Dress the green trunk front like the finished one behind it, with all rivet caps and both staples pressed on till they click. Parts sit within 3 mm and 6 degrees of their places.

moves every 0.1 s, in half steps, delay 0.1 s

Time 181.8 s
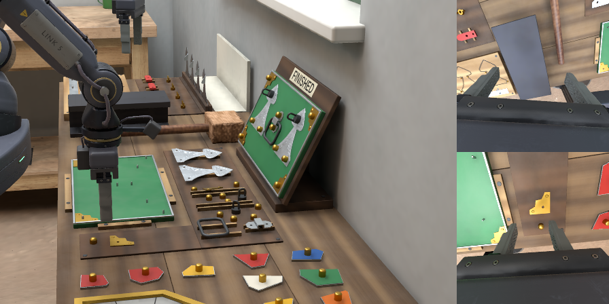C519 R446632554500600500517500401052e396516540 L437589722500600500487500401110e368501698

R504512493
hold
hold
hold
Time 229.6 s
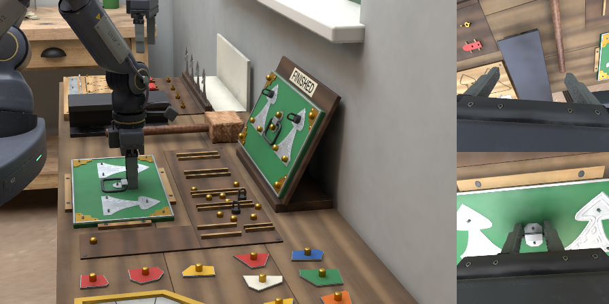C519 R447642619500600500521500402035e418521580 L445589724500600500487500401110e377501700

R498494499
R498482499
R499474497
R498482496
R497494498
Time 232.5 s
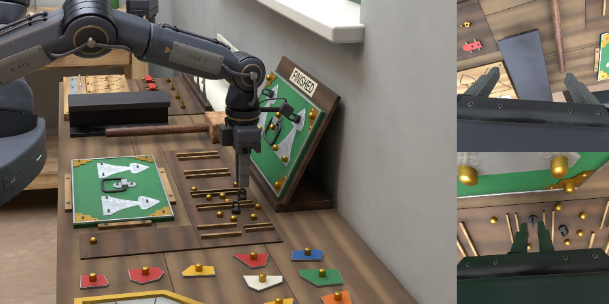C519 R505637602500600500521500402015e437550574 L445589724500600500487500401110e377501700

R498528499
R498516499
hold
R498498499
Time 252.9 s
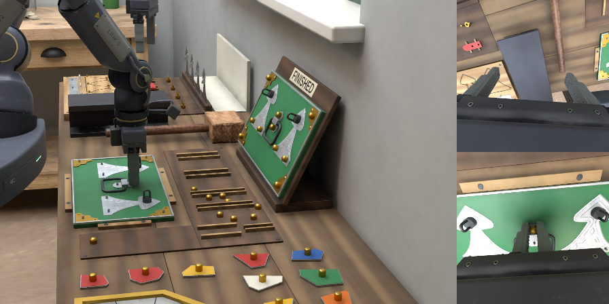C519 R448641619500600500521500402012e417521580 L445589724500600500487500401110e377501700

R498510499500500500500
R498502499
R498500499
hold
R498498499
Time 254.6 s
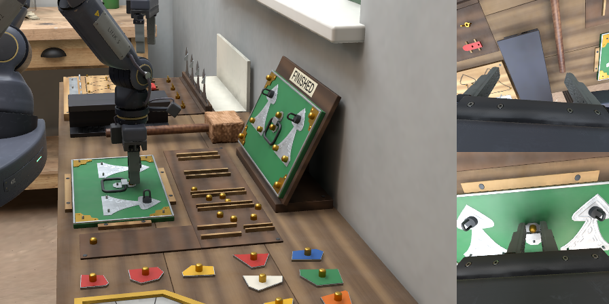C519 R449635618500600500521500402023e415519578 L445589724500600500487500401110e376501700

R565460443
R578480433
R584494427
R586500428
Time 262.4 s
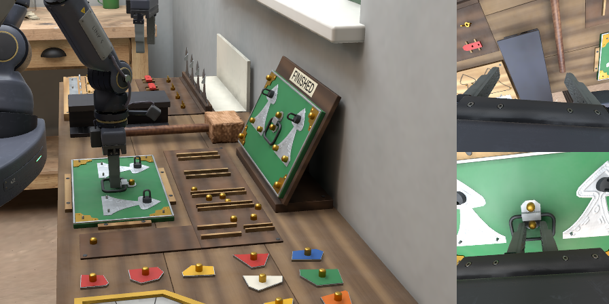C519 R439641617500600500521500402022e413517581 L445589724500600500487500401110e377501700

R498468499
R498452480
R498448450
R499460420
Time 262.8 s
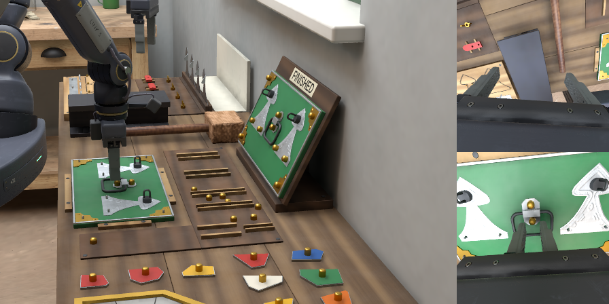C519 R439634614500600500521500402022e408513574 L445589724500600500487500401110e377501700

R499478401
R497494393
R497500393
R498500391
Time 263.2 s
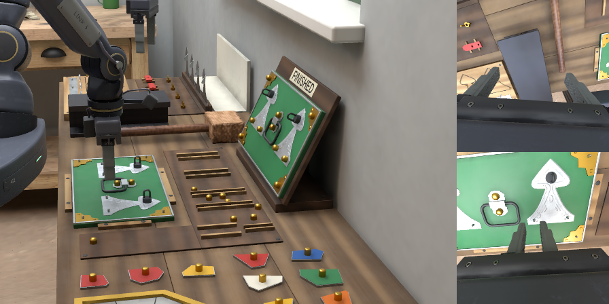C519 R439630594500600500521500402022e402509560 L445589724500600500487500401110e377501700

R499498394
R497498393
R498500391
R498502396
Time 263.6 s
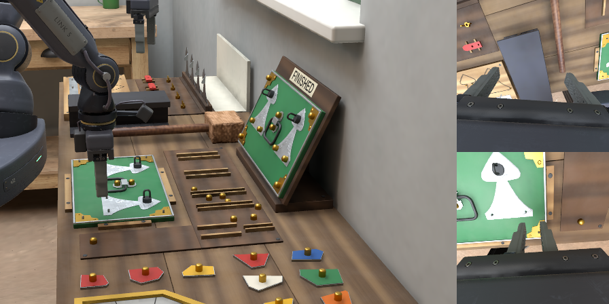C519 R438630573500600500521500402022e396509548 L445589724500600500487500401110e377501700

R498504396
R498510415
R499520443
R500520472
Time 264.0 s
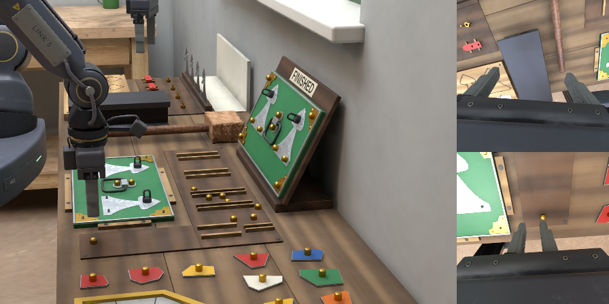C519 R438632554500600500521500402022e393510540 L445589724500600500487500401110e377501700

R499512490
hold
hold
hold
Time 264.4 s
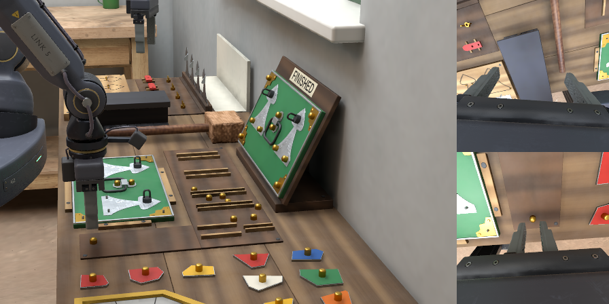C519 R438634552500600500521500402022e395511540 L445589724500600500487500401110e377501700

hold
R498510499e507508492
R498520499
R498530499
R500532500
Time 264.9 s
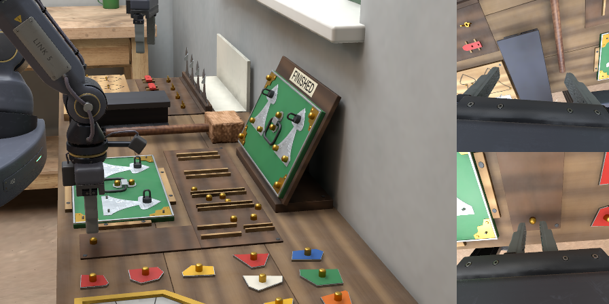C519 R438637551500600500521500402022e397513539 L445589724500600500487500401110e377501700

R500530500
R498522499
R497512501
hold
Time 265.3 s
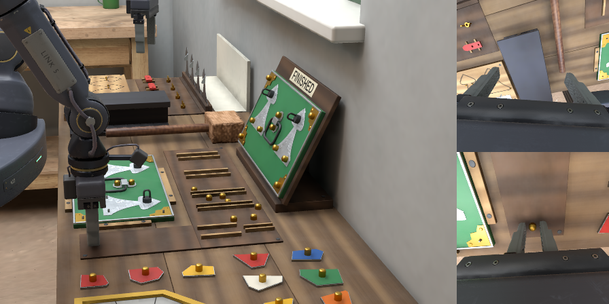C519 R438643551500600500521500402022e402515539 L445589724500600500487500401110e377501700

hold
R498498499
R498498499500500500477
hold
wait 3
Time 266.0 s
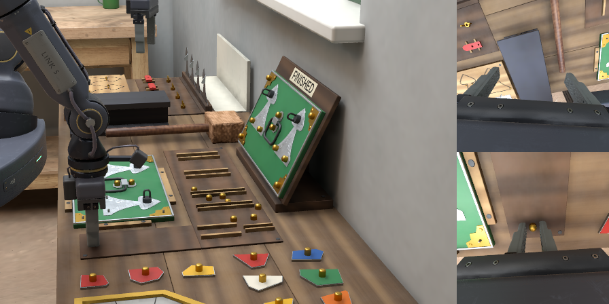C519 R438642551500600500521500402012e402515539 L445589724500600500487500401110e377501700

hold
R498496499
R498476499
R497454505
R485440533
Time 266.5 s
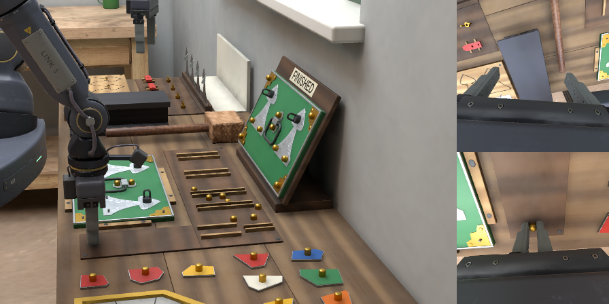C519 R438639551500600500520500402012e398513539 L445589724500600500487500401110e377501700

R472446562
R462466587
R459490595
R468512572
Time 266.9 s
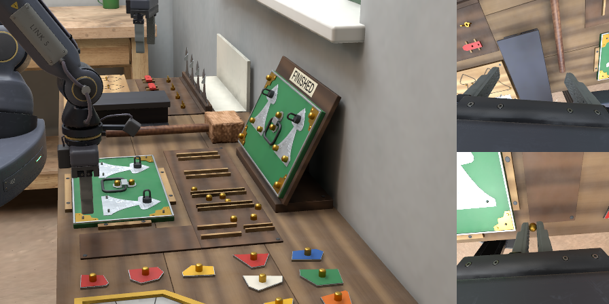C519 R433631565500600500521500402012e393507546 L445589724500600500487500401110e377501700

R479522546
R489518519
R494506506
hold
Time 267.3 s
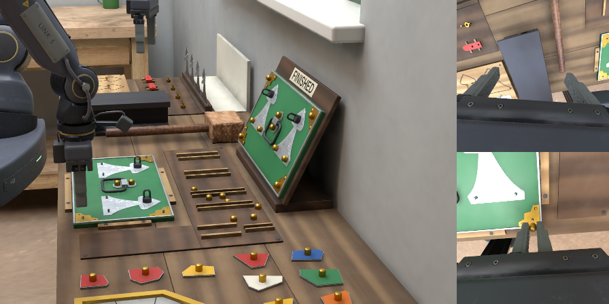C519 R429634574500600500521500402012e396508550 L445589724500600500487500401110e377501700

hold
R501506498
R501514498
R501520498
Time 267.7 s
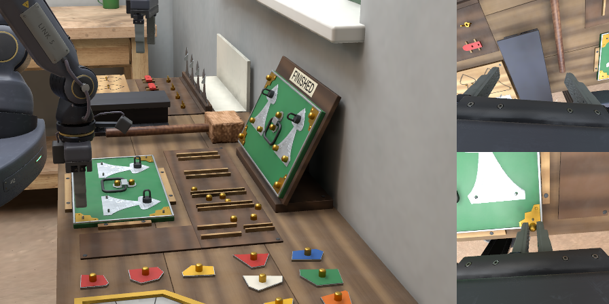C519 R429635574500600500521500402012e398509551 L445589724500600500487500401110e377501700

R500520500
R500518500
R498516499
R498514499
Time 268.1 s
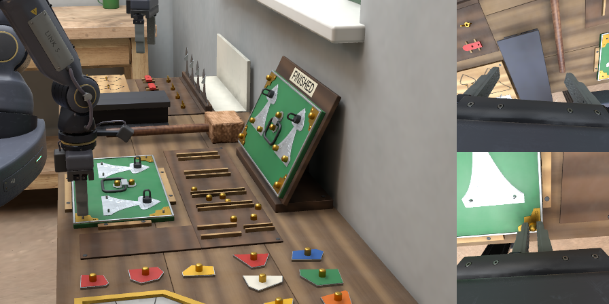C519 R430639574500600500521500402012e402511552 L445589724500600500487500401110e377501700

R498514499
R498512499
R498516499
R498516499
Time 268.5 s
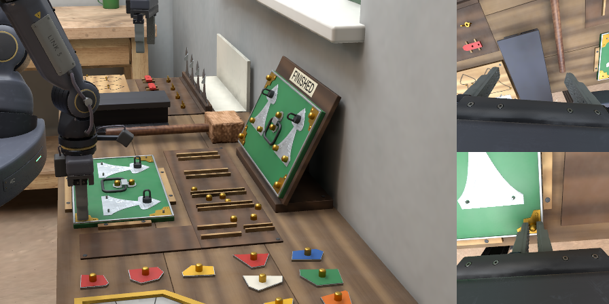C519 R430640574500600500521500402012e403511553 L445589724500600500487500401110e377501700

R498514499
R498506499
R498500499
hold
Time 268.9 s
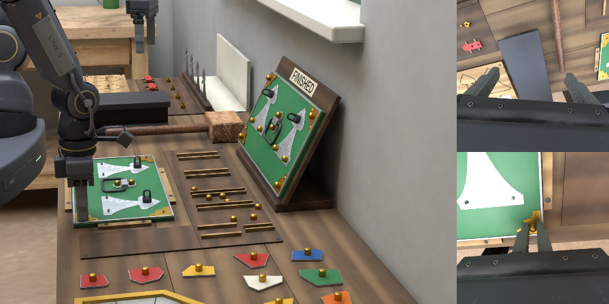C519 R430641574500600500521500402012e403511553 L445589724500600500487500401110e377501700

hold
R498498499500500500510
R498498499500500500508
hold
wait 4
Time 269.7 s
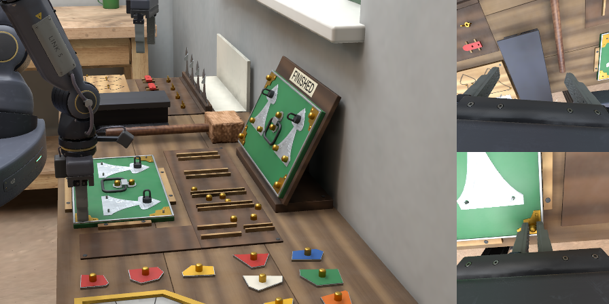C519 R430641574500600500521500402012e403511553 L445589724500600500487500401110e377501700

hold
hold
R498500499
R498496499
R498476499
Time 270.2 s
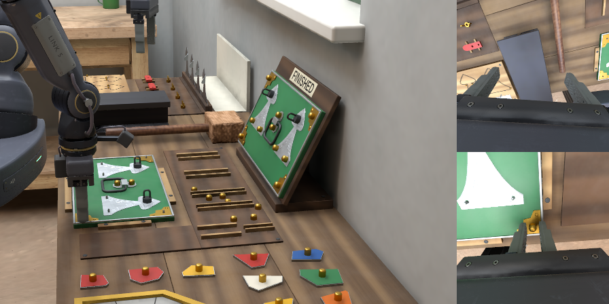C519 R430641574500600500521500402020e403511553 L445589724500600500487500401110e377501700

R504456500
R537448501
R572452504
R598470503
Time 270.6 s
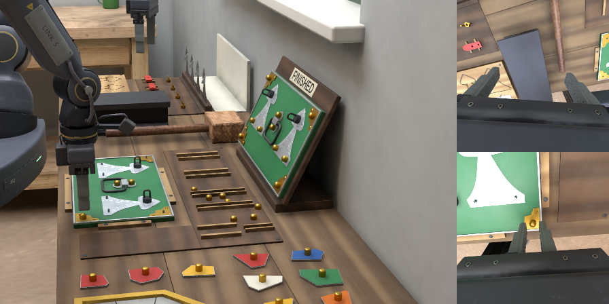C519 R435632574500600500521500402020e398509550 L445589724500600500487500401110e377501700

R607488504
R609498505
R609500505
R611500506
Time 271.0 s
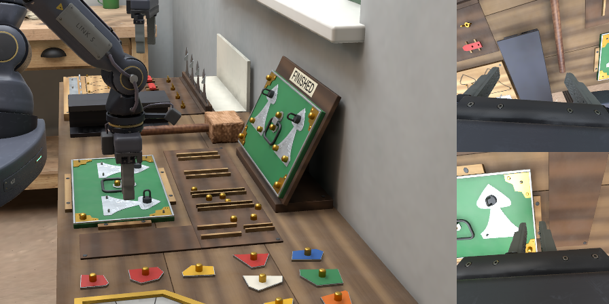C519 R457630575499600500521500402020e409516551 L445589724500600500487500401110e377501700

R609500505
R610500503
R610500503
R612500504
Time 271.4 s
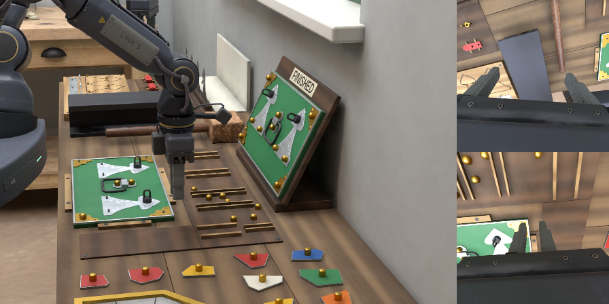C519 R480630575499600500521500402020e422528554 L445589724500600500487500401110e376501700

R604504507
R578514503
R548522501
R520516498
